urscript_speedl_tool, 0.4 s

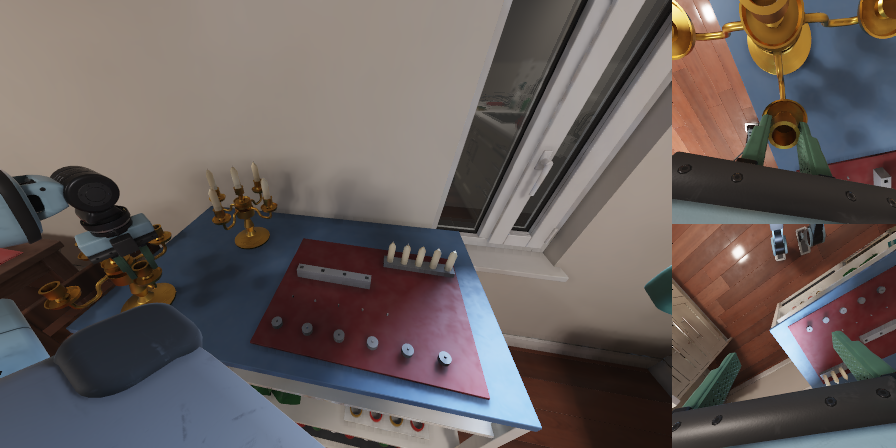R 250 107 51, 0 100 0, -86 0 50, 110. L -453 393 360, -4 100 2, 65 2 76, 30. Base. Head 30 36. Camera 587, 0 59 80, 100 0 0

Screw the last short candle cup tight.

speedl(in_tool([0.000, 0.000, 0.000, 0.00, 0.00, 0.00]), a=5) # right
rq_move(0) # right
speedl(in_tool([0.000, 0.000, 0.000, 0.00, 0.01, 0.92]), a=5) # left
rq_move(255) # left
set_base([0.000, 0.000, 0.000])
set_head([0.00, 0.00])
